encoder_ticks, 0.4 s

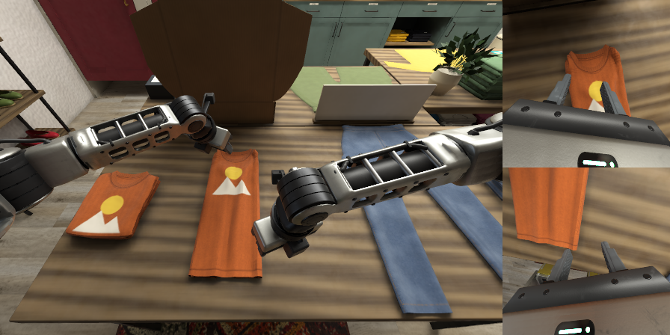R joints 78 30 -104 129 63 -78 80, 285 -53 906, 8 8 -99, 40 -92 -5, 55. L joints 64 29 -76 85 49 -64 33, 579 95 913, 48 -17 -86, -41 -91 -5, 55. Torso joints 470. Base. Head 0 49. Camera 118 0 1340, 66 0 -75, 0 -100 0
2932,2384,867,3516,2770,1160,2958,55,2774,2379,1182,3015,2607,1322,2425,55,470,0,0,2048,2047,2601

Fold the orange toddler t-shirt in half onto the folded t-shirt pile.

2979,2403,845,3502,2779,1200,2785,55,2773,2480,1198,3075,2753,1345,2221,55,469,0,0,2048,2049,2601
